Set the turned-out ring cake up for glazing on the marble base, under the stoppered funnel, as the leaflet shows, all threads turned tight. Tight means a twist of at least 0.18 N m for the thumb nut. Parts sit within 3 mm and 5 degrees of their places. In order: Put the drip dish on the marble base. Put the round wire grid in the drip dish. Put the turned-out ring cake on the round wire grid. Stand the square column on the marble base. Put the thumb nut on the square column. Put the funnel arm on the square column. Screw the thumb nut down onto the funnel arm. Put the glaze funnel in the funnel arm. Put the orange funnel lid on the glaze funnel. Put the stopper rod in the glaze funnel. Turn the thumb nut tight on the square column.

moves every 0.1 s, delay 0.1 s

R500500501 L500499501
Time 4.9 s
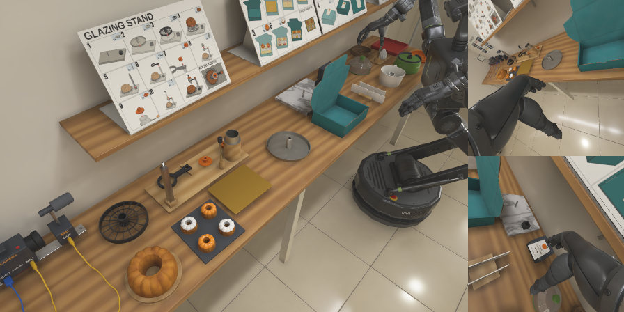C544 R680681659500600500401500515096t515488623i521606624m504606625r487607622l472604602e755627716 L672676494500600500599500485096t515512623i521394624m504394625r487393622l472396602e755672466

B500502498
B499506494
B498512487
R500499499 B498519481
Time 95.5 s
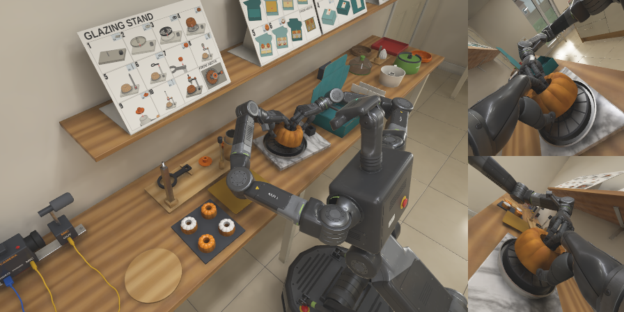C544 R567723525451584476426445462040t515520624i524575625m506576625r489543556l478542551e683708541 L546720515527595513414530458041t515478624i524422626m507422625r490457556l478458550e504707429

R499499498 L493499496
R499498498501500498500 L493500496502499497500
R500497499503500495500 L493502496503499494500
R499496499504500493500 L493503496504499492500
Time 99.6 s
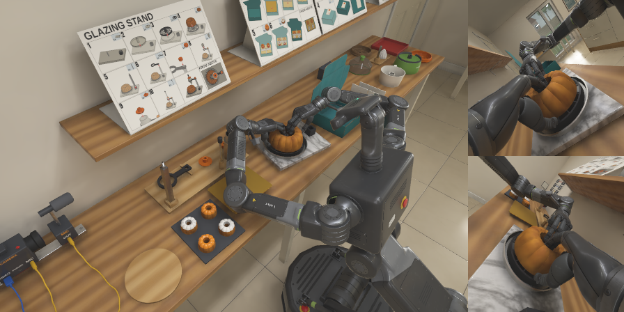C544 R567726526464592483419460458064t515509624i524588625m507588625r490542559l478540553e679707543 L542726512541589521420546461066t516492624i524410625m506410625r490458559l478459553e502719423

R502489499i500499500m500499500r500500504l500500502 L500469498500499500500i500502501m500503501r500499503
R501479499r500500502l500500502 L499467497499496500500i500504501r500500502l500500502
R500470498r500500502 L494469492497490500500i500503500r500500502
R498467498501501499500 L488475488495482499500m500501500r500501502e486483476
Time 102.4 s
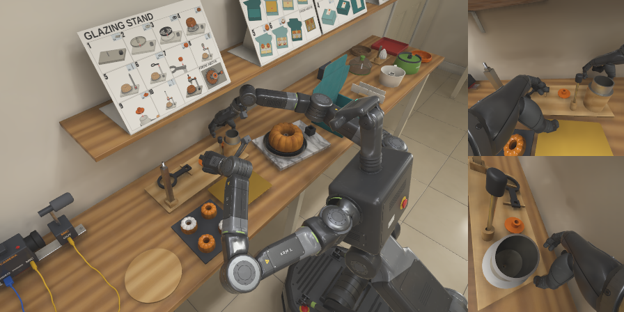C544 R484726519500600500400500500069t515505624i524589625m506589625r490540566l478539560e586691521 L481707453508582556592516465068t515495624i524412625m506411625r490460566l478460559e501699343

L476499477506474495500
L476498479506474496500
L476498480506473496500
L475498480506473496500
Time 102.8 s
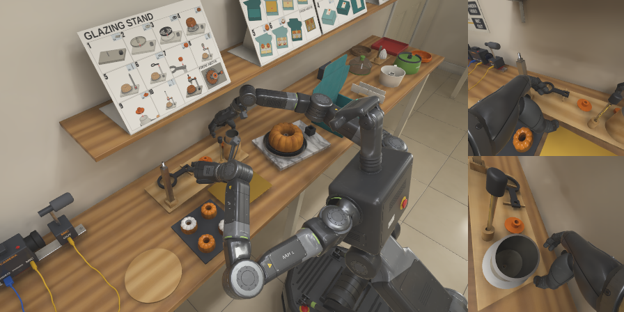C544 R484726519500600500400500500069t515505624i524589625m506589625r490540566l478539560e586691521 L470706444492577563599511500068t515495624i524412625m506411625r490460566l478460559e503700340

L475499480507473497500
L474499480507473498500e497498505
L474498481507474499500e497496505
L473497482507474500500e495498508
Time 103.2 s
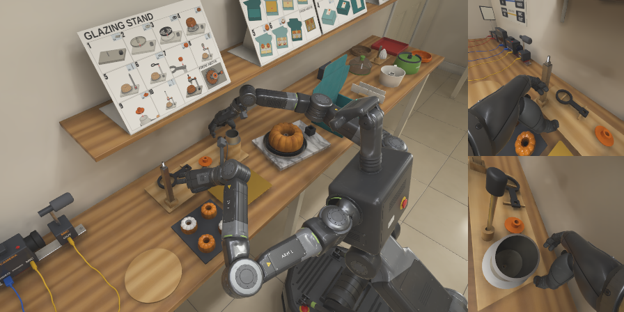C544 R484726519500600500400500500069t515505624i524589625m506589625r490540566l478539560e586691521 L459706436472572563593505536068t515495624i524412625m506411625r490460566l478460559e503700341

L473498482507475501500
L474500484506477501500
L477499488505481501500
L483499492504486501500
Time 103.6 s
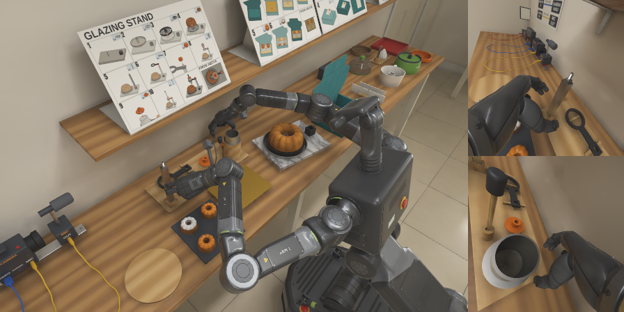C544 R484726519500600500400500500069t515505624i524589625m506589625r490540566l478539560e586691521 L447706429452566557577500564068t515495624i524412625m506411625r490460566l478460559e501699344

L491498495502492501500
hold
hold
R502499500
hold
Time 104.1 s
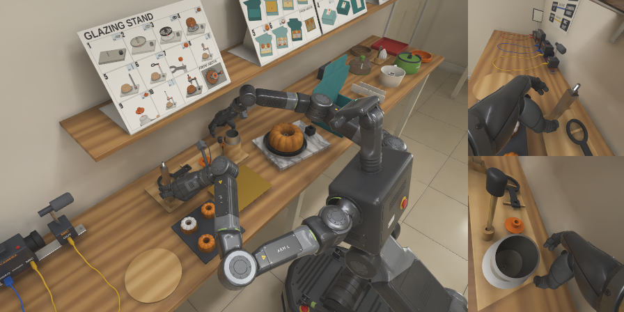C544 R484726519500600500400500500069t515505624i524589625m506589625r490540566l478539560e586690521 L443706427446564554570499571068t515495624i524412625m506411625r490460566l478460559e500700346

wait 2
Rt500498501i499502501m500494499
Rt500493501i496508501m499475490
Rt500487500i494512500m499462472
Rt500486499i493513498m500465459
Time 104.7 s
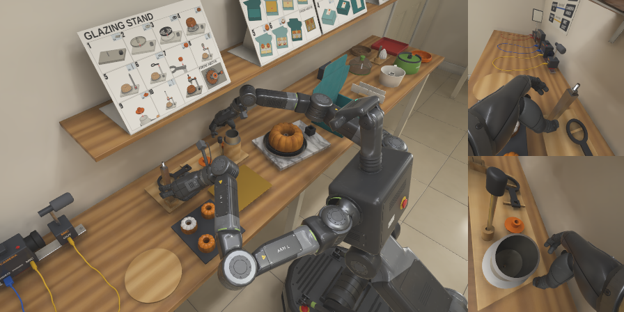C544 R484726519500600500400500500068t515500625i521595626m505571618r490540566l478539560e586691521 L443706427446564554570499571068t515495624i524412625m506411625r490460566l478460559e500700346

Rt500490498m502481467
hold
Rm500498493
Rm500500494
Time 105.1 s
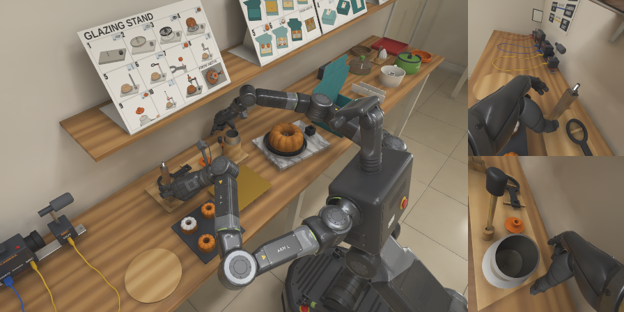C544 R484726519500600500400500500071t515488623i515604624m506543580r490540566l478539560e586691521 L443706427446564554570499571068t515495624i524412625m506411625r490460566l478460559e500700346

hold
hold
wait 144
R501504500t501509502i500496501 L499502504t500494500i500505500m500504500
R501509499t501510502i500495501 L496506509t500493500i500506500m500505500
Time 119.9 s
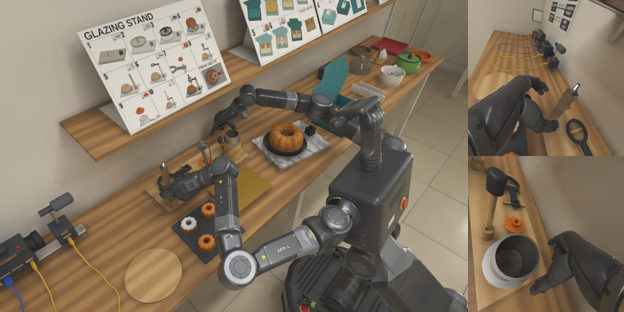C544 R484726519500600500400500500071t515488623i515604624m506544575r490540566l478539560e586691521 L443706427446564554570499571068t515495624i524412625m506411625r490460566l478460559e500700346

R500514499t500508501i500495500 L493509512i500506500m500505500
R500514500t500505500i500500499 L493509512t499495500i500505500m500505500
R501514500t500504500 L493509511t499495500i500505500m500505500
R501513499t500504500 L493509510i500505500m500505500
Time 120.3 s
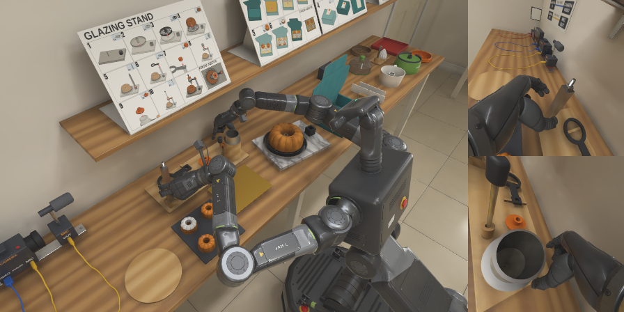C544 R484731519500600500400500500056t515498625i515594627m506544574r490540566l478539560e586693522 L440709431446564554570499571055t515488624i524419625m506417625r490460566l478460559e498700349

R501513499t500504500 L493509509t500496500i500505500m500505500
R501513499t500504500 L493509508t500497500i500505500m500505500
R502513500t500504500i500508498 L496505506t500496500i500505500m500505500
R502511500t500504500 Li500505500m500505500
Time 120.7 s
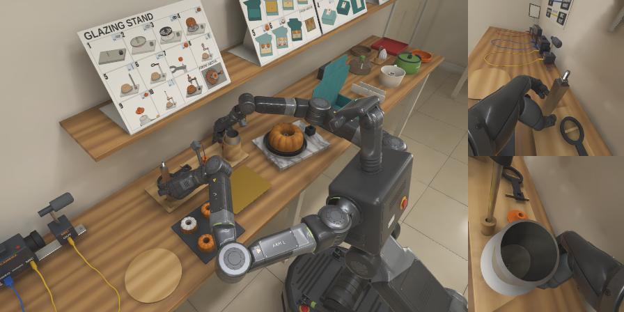C544 R483737519500600500400500500051t515503625i515593627m506544574r490540566l478539560e586696522 L437713435446564554570499571043t515483624i524425625m506424625r490460566l478460559e497702353

R502508500t500504500 Lt500497500i500504500m500505500
Rt500504500 Lt500497500i500504500m500505500
Rt500504500 Lt500496500i500504500m500505500
Li500504500m500505500
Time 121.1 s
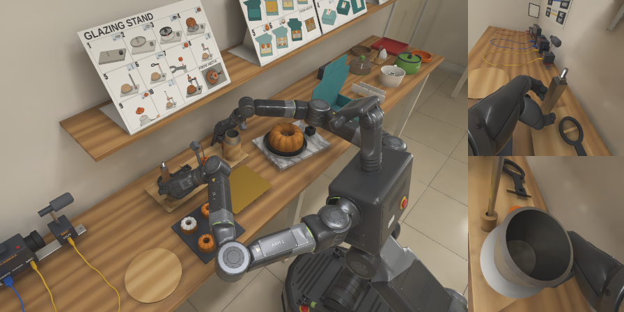C544 R483740519500600500400500500049t516508625i515600626m506544574r490540566l478539560e586698523 L437714436446564554570499571034t515479624i524431625m506430625r490460566l478460559e496702353

Rt500503500 Lt500496500i500505500m500505500
Rt500503500 Li500505500m500505500
Lt500496500i500505500m500505500
Rt500503500 Lt500496500i500505500m500505500
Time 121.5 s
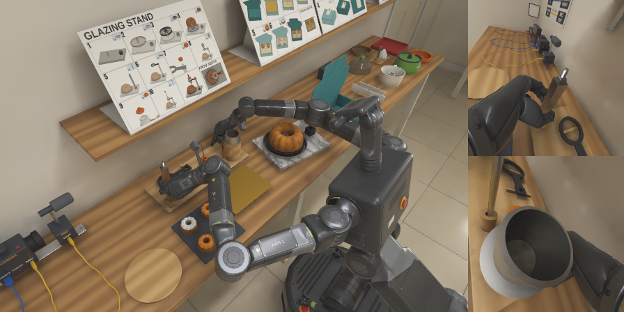C544 R483740519500600500400500500046t516511625i515600625m506544574r490540566l478539560e586698523 L437714436446564554570499571023t515475624i524437625m506436625r490460566l478460559e496702353

Lt500496500i500505500m500505500
Lt500501500i500505500m500501500
Rt500502500 Lt500495499i500502499m500503498
Lt501484496i499505498m500506497r500500498l501500498
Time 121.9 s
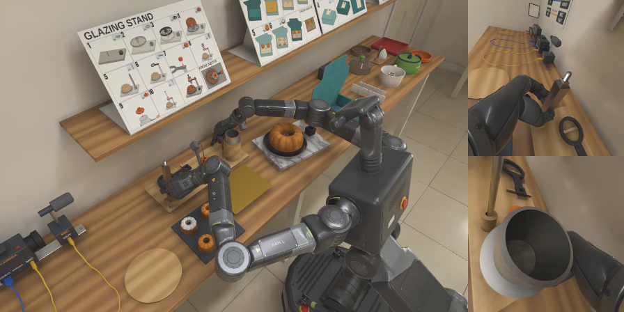C544 R483740519500600500400500500043t516514625i515600625m506544574r490540566l478539560e586698523 L437714436446564554570499571018t515474624i524441626m506440626r490460566l478460559e496702353

Lt503475492i498509496m500510495r500500497
Rt500502500 Lt503474491i498511495m499511494l501500497
Li498513495m499513494r500500497
L501498500r500500497l501500498
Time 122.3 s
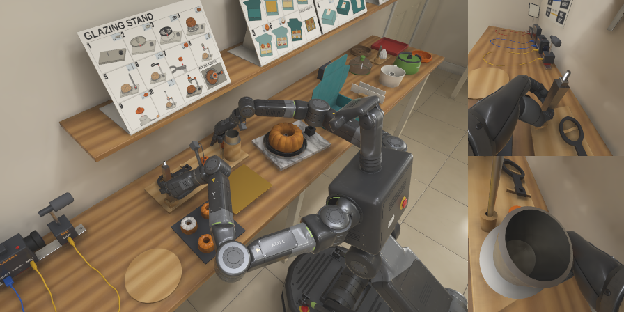C544 R483740519500600500400500500042t516515625i515600625m506544574r490540566l478539560e586698523 L437714436446564554570499571014t515471624i524442625m507441625r490460563l479460557e496702353

Ll500500498
Rt500501500 Lr500500497l500500498
hold
Lt503475491r500499497l500499498
hold
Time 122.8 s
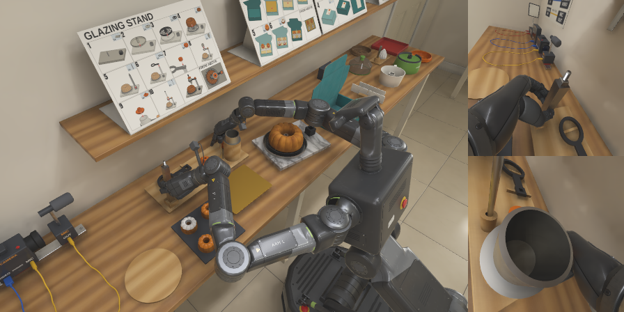C544 R483740519500600500400500500040t516517625i515600625m506544574r490540566l478539560e586698523 L436714436446564554570499571014t515471624i525442625m507441625r491460558l479460553e496702353

Rt500496500
Rt500503499i500495501m500500499l501501499 Lr499499499l500499498
R502498500t500499500i499500500m500500499l501500500
Rt500501500i500499499m501500500
Rt500501500m500500501 Lr500499499
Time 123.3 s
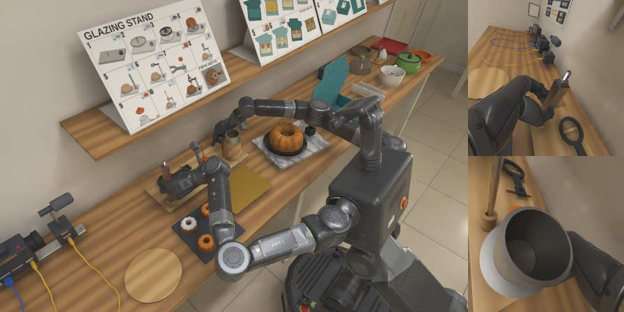C544 R483740519500600500400500500038t516517624i515597626m506544574r490540566l479539559e586698523 L436714436446564554570499571014t515471624i525442625m507441625r490458557l478459551e496702353

Rt499501500i500498499
Rt500501500i500496500
Rt500501500i500494500
Ri500494500
Rt500501500i500495500
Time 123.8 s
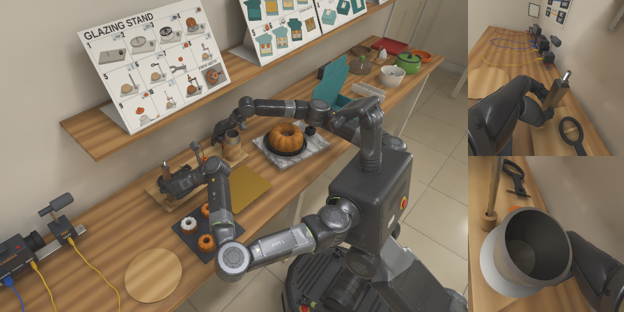C544 R483740519500600500400500500035t515518624i515593625m506544575r490540566l479539560e586698523 L436714436446564554570499571014t515471624i525442625m507441625r490457556l478458551e496702353

Ri500494500
Rt500501500i500494500
Rt500502500i500495500
Ri500495500
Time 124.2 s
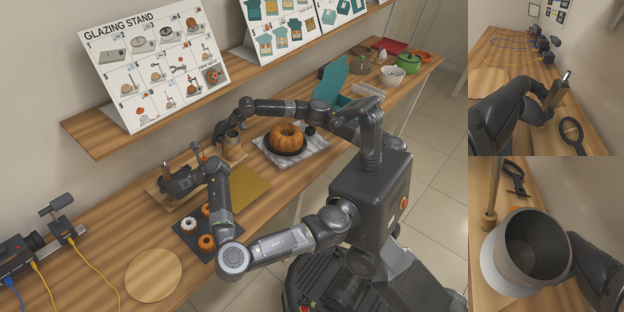C544 R483740519500600500400500500030t515519624i515584625m506544575r490540566l479539560e586698523 L436714436446564554570499571014t515471624i525442625m507441625r490457556l478458551e496702353

Rt500502500i500495500
Rt500503500i500495500
Rt500503500i500495500
Rt500503500i500495500
Rt500503500i500495500
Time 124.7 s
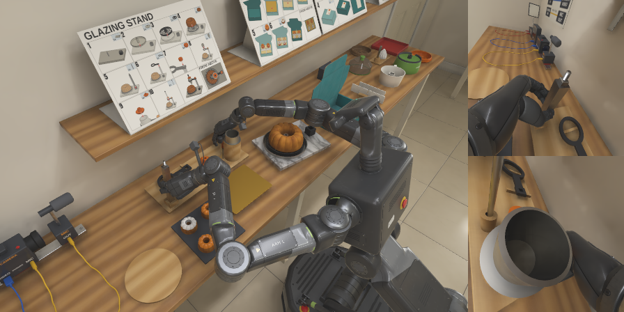C544 R483740519500600500400500500023t515522624i515577625m506544575r490540566l479539560e586698523 L436714436446564554570499571014t515471624i525442625m507441625r490457556l478458551e496702353

Rt500504500i500495500
Rt500504500i500495500 Lt504475491m499512495
Rt500504500i500495500
Rt500492500i500504500
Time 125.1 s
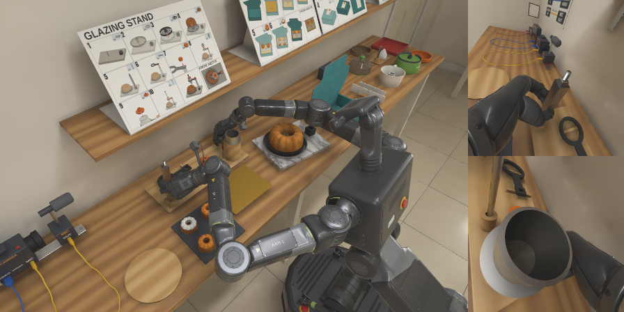C544 R483740519500600500400500500017t515526624i515572625m506544575r490540566l479539560e586698523 L436714436446564554570499571014t515471624i525442625m507441625r490457556l478458551e496702353

Rt500485500i500510500
Ri500510500
Rt500494500i500505500
hold
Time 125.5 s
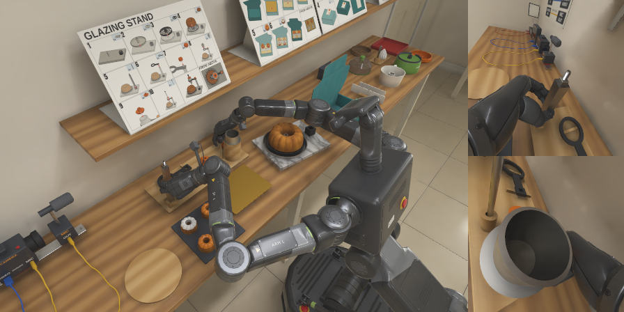C544 R483740519500600500400500500032t515514625i515579626m506544575r490540566l479539560e586698523 L436714436446564554570499571014t516471624i525442625m507441625r490457556l478458551e496702353

Ri500499500
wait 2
Rt500502500i500498500
Rt500505500i500495500
hold
Rt500505500i500495500
Rt500504500i500495500
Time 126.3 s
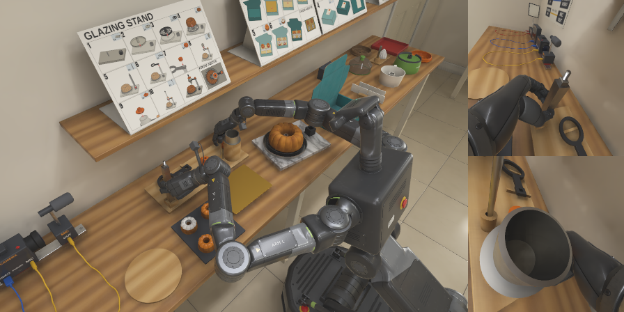C544 R483740519500600500400500500027t515518625i516575626m506544575r490540566l479539560e586698523 L436714436446564554570499571014t516471624i525442625m507441625r490457556l478458551e496702353

Rt500505500i500495500
Rt499505500i499494500
Rt499505500i499494500
Rt500505500i500494500
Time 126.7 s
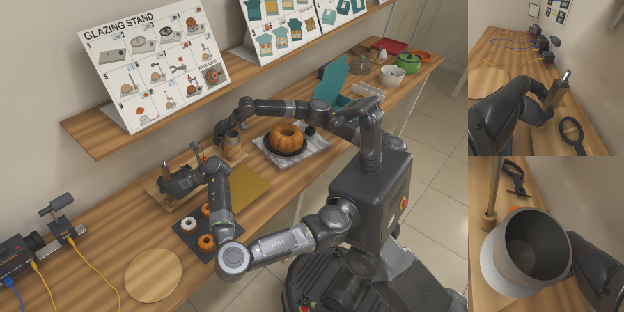C544 R483740519500600500400500500018t515523625i515569626m506544575r490540566l479539560e586698523 L436714436446564554570499571014t516471624i525442625m507441625r490457556l478458551e496702353

Rt500501499i500498499
Rt501509497i501490497m500500499r500500499l500500499
Rt502519495i503481494m500500497r500500497l500500498
Rt502527492i504475491l501500497 Lt505475491i496513495
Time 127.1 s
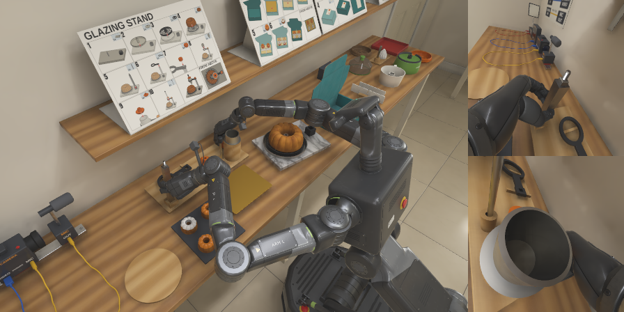C544 R483740519500600500400500500015t515525624i515566625m506544574r490540565l479539559e586698523 L436714436446564554570499571014t516471624i525442625m507441625r490457556l478458551e496702353

Rt502526492m500500497r500500497
Ri504475491m500500497r500500497l501501497
Rm500500497
Rm500500497r500500497l500500498 L502498500
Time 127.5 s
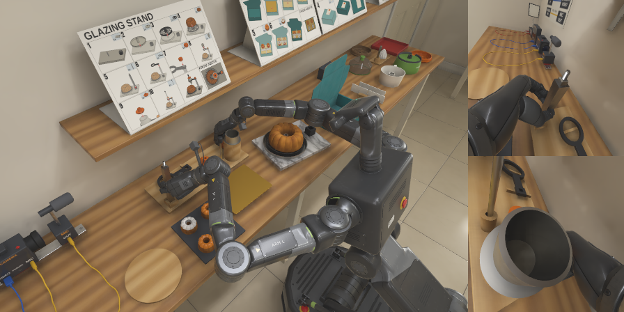C544 R483740519500600500400500500014t515526624i515566625m506544570r490540561l479539555e586698523 L436714436446564554570499571014t516471624i523442625m507441625r490457556l478458551e496702353

Rm500500497r500501497l500500498
R503494500 L502494500
R503484500m500500497r500501498l500501498 L502484500
R510474503500500501500e506486504 L503473501e499490505
R524470508500500502500m500500497r500501498e521484518 L507464503500502500500e499487505
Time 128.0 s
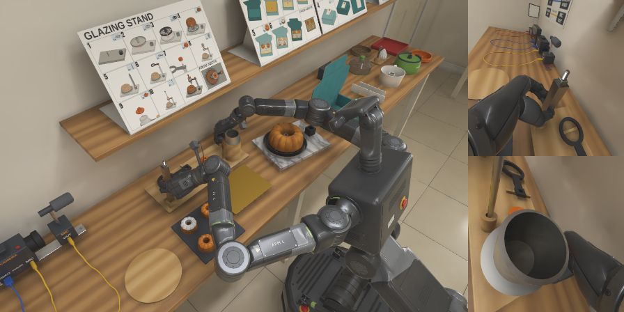C544 R484738519500600500400500500014t515526624i515566625m506544566r490541558l479540553e586697523 L436712436446564554570499571014t516471624i523442625m507441625r490457556l478458551e496701354

R540470514500500503500e538486531 L516463508500505500500
R550473516499500504500m500501498r500501499l500501499e547491536 L530467517500507500500t502474491
R554473516499500504500e553493534 L542472524500508500500
R556474514500500503500e554494529 L549475528500509500500
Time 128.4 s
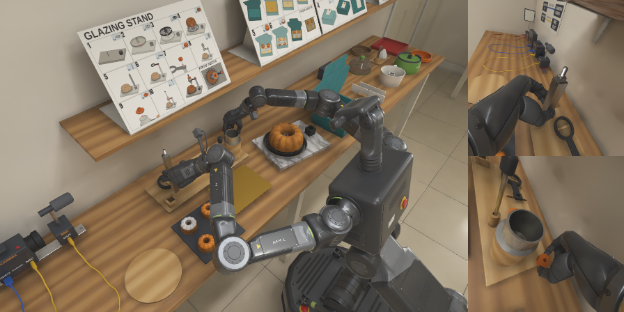C544 R496727523496600500400496500014t515526624i515566625m506544563r490542556l478541552e599691534 L442700439449564557574499568014t517471624i523441625m507442625r490457556l478458551e496696356

R557473513500500503500e552492523 L550475528500510500500
R557473512500500503500 L550476528500511500500
R557473512499500503500 L550476529500512500500
R557474511 L551477529500512500500
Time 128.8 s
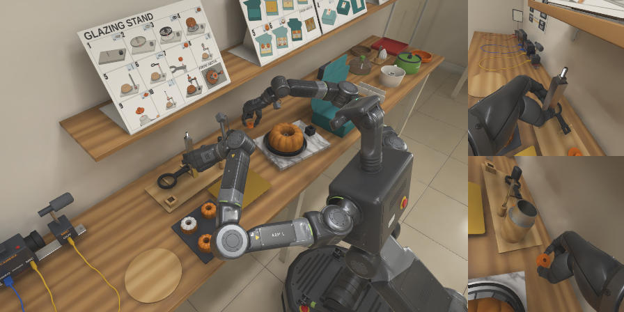C544 R517717529491600501400491500014t515526624i515566625m506545563r490542556l478541551e621688544 L460691450456564563582499557014t517471624i523441625m507442625r490457556l478458551e494692363

R557474511499499502500 L550477530500513500500e498483527
R557473511500499502500 L550478530500514500500t501475491i499513495e500481528
R557473511500500502500 L550478529500515500500e503475523
R557472510500500502500 L551478529500516499500e504475523
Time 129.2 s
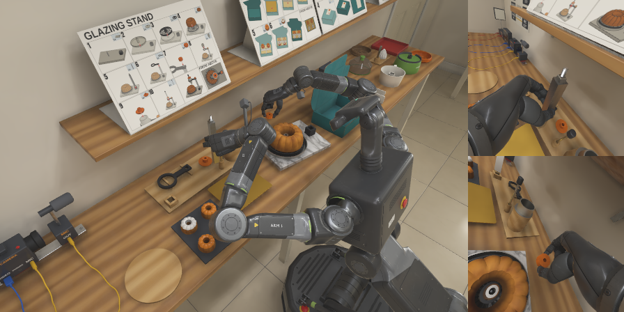C544 R538708534487599500401487500014t515526624i515566625m506545563r490542556l478541551e641689548 L480683462468565569590500543014t517471624i523441625m507442625r490457556l478458551e493685374

R557473509500500502500e530499497 L550480528500517499500e505479523
R556474509500500502500e547502494 L549481529500518500500e504485525
R556476510499500502500e547503491 L549483530500520500500e505487526
R557473509499500504500 L549481530501521500500
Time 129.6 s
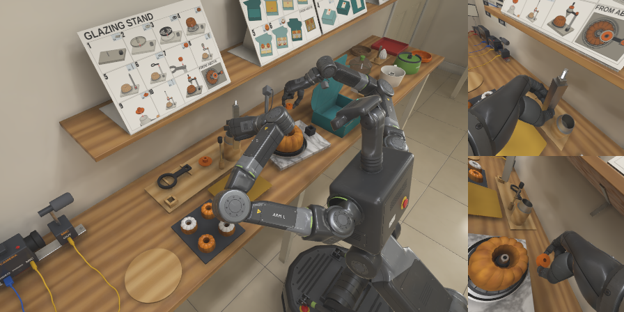C544 R560698538485599500401485500014t515526624i515566625m506545563r490542556l478541551e660689547 L500676474484565574598499522014t516471624i524442625m507442626r490457556l478458551e495677383

R558475507500499503500 L550484529501522499500
R558476507500499503500 L549487530501524499500
R557477507500500502500 L548488531500525499500
R557477506500500502500 L548490531500525500500e506498527
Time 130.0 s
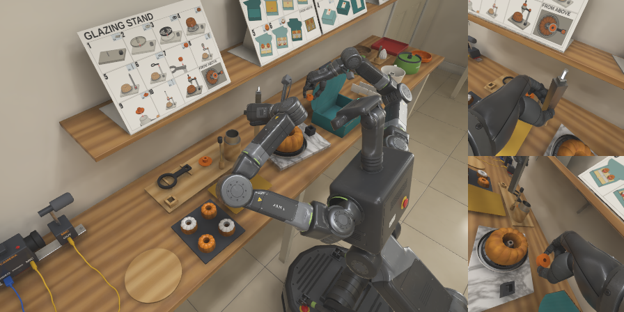C544 R582689542480598500402480500014t515526624i515566625m506545563r490542556l478541551e678691542 L520670487507565576600499493014t516471624i524442625m507442626r490457556l478458551e497673394

R556478505500500502500 L548493531501524500500e507500529
R555480504500499503500 L548498532501523500500e507502532
R549483502 L548503534501522499500e508505533
R538487501500500502500 L547509535500521499500
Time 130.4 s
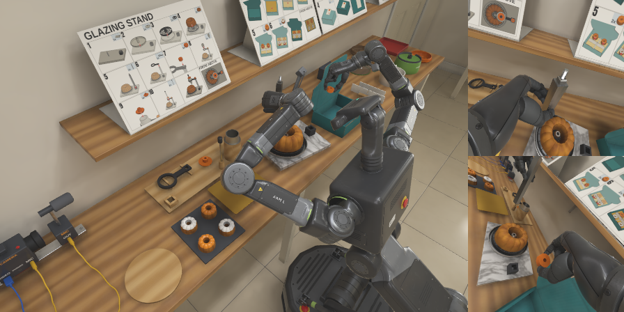C544 R603681545476597500403476500014t515526624i515566625m506545563r490542556l478541551e691695536 L539667500531565570592499461014t516471624i524442625m507442626r490457556l478458551e499673406

R525491500 L545514535500520500500
R512495499 L543519535501518500500
L541523535501517500500
L540527535501516499500e515518535
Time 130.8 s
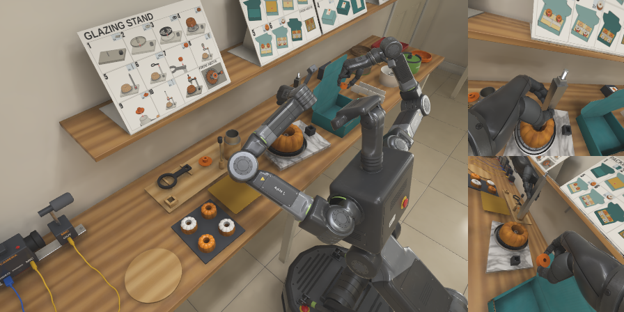C544 R615677545474596500404474500014t515526624i515566625m506545563r490542556l478541551e695698533 L558673514548565559578498438014t516471624i524442625m507441626r490457556l478458551e504677420

L538530535500514499500e516519533
L537533534500513500500e518519532
L534535532501512500500
L532536530501510500500
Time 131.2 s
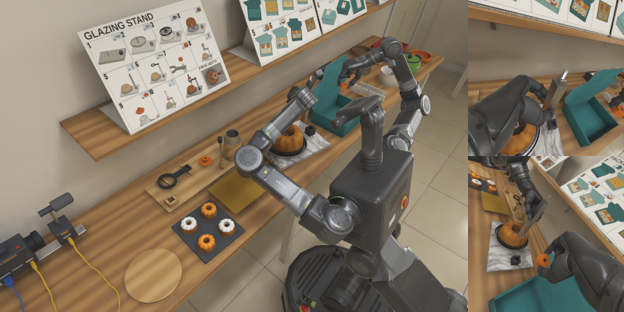C544 R615677545474597500403474500014t515526624i515566625m506545563r490542556l478541551e695697533 L574684528560565547564497423014t516471624i524442625m507441626r490457556l478458551e510684433

L526532526501507500500
R500498498 L520526521500505500500e515513518
L513518514500504500500e510504510
L506508506e505499504
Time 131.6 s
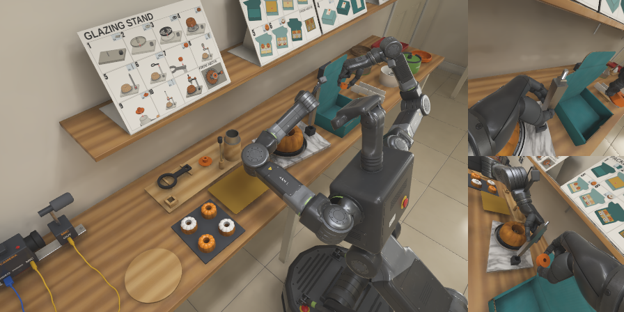C544 R615677545474597500403474500014t515526624i515566625m506545563r490542556l478541551e695697533 L585697539565565540554498416014t516471624i524442625m507441626r490457556l478458551e516692443

hold
hold
hold
hold
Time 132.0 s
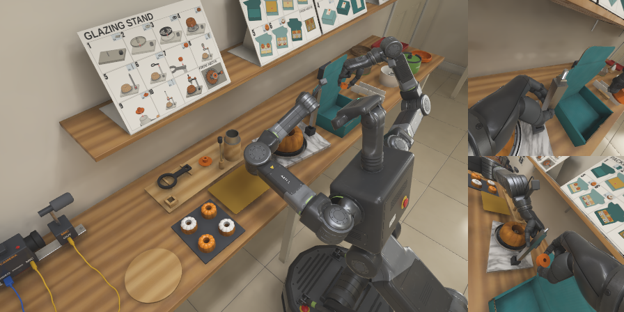C544 R615677545474597500403474500014t515526624i515566625m506545563r490542556l478541551e695697533 L586700541566565539553498415014t516471624i524442625m507441626r490457556l478458551e517691443

hold
L499498498
R499498497 L499498497
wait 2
L499498498
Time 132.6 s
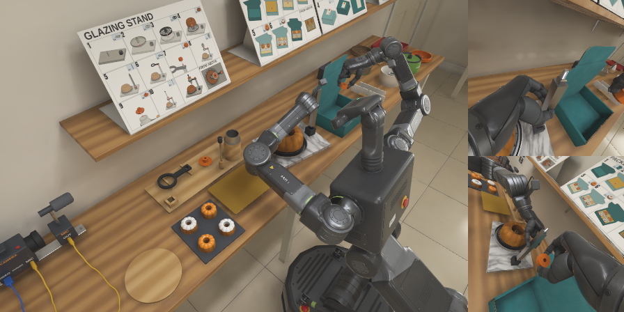C544 R614677545474597500403474500014t515526624i515566625m506545563r490542556l478541551e695697533 L586700540565565539553498415014t516471624i524442625m507441626r490457556l478458551e517691443

Rt501525492r499501499
hold
L501500497
L501502496500499502500e501495500
L501503496501498503500e501493500
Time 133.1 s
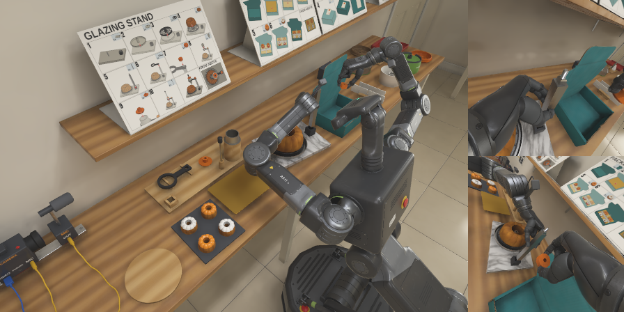C544 R614677545474597500403474500014t514526624i515566625m506545563r489543556l478541551e695697533 L586700540565565539553498415014t516471624i524442625m507441626r490457556l478458551e517692443

L501503497e501491499
L501504497e500494499
L500504498e500495499
L500505498e500499500
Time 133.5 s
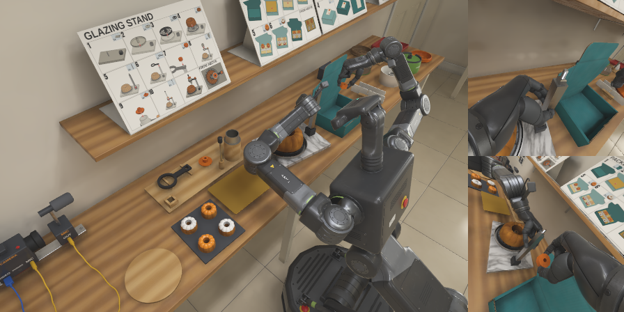C544 R614677545474597500403474500014t514526624i515566625m506545563r489543556l478541551e695697533 L586702540563566541554500416014t516471624i524442625m507441626r490457556l478458551e516689442

L499505499
L500504498
L500504498
L500505498
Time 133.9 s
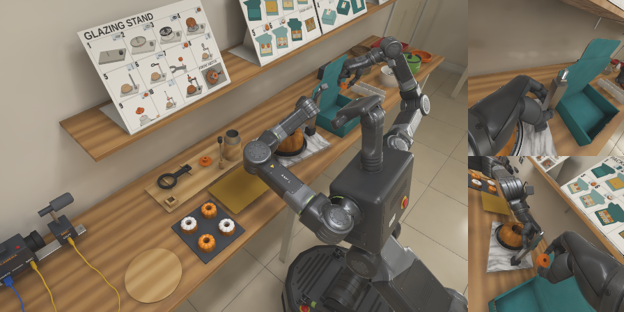C544 R614677545474597500403474500014t514526624i515566625m506545563r489543556l478541551e695697533 L586705540563566541554500416014t516471624i524442625m507441626r490457556l478458551e516689442

L500505499
L500505499
L500504498
L500505498
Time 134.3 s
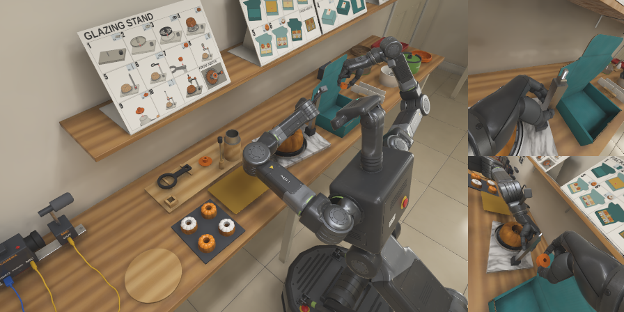C544 R614677545474597500403474500014t514526624i515566625m506545563r489543556l478541551e695697533 L586707540563566541554500416014t516471624i524442625m507441626r490457556l478458551e516691442

L500504498
L500505498t501475491i498512496m498513494
L500504498
L500505499
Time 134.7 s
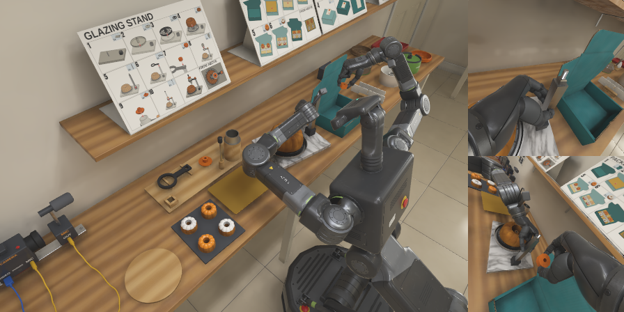C544 R614677545474597500403474500014t514526624i515566625m506545563r489543556l478541551e695697533 L586710539563566541554500416014t516471624i524442625m507441626r490457556l478458551e515692442

L500503499
hold
hold
hold
